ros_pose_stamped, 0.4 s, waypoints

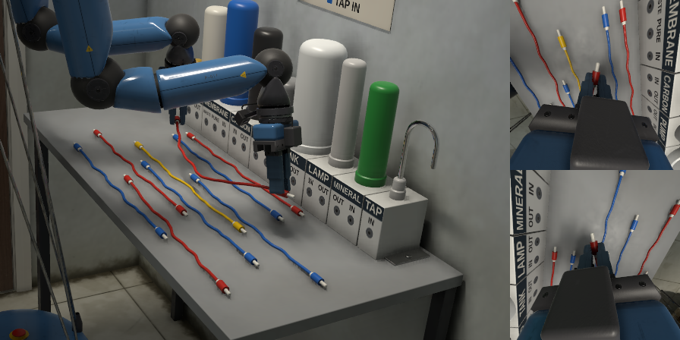R 433 -419 105, 0 -28 -96, -90 -41 12, 13. L 428 5 103, 12 23 -97, 91 -42 1, 12. Base. Camera -358 -1495 684, 52 77 -38, 84 -53 9
right_pose: {position: {x: 0.4325, y: -0.4191, z: 0.1054}, orientation: {x: 0.837, y: -0.529, z: 0.077, w: 0.121}}
right_gripper: {position: 0.0126}
left_pose: {position: {x: 0.4277, y: 0.0045, z: 0.1034}, orientation: {x: -0.835, y: -0.535, z: -0.110, w: 0.064}}
left_gripper: {position: 0.0123}
base: {forward: 0.0000, left: 0.0000, turn_left: 0.000}

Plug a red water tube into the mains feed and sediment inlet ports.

right_pose: {position: {x: 0.4387, y: -0.2573, z: 0.1254}, orientation: {x: 0.933, y: -0.336, z: 0.109, w: 0.066}}
right_gripper: {position: 0.0000}
left_pose: {position: {x: 0.4371, y: 0.1155, z: 0.1239}, orientation: {x: -0.931, y: -0.340, z: -0.127, w: 0.029}}
left_gripper: {position: 0.0000}
